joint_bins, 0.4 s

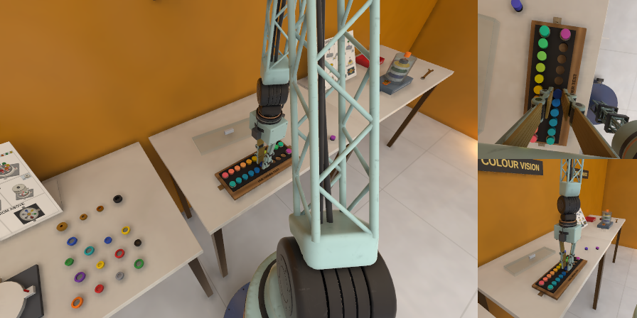R joints 31 39 136 -1 5 -120, 480 -274 924, 0 0 -100, -100 0 0, 23. Torso joints 218. Camera 43 165 1645, 53 -38 -76, -58 -81 0

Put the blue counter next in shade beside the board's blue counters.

128 130 128 128 126 128 0 128
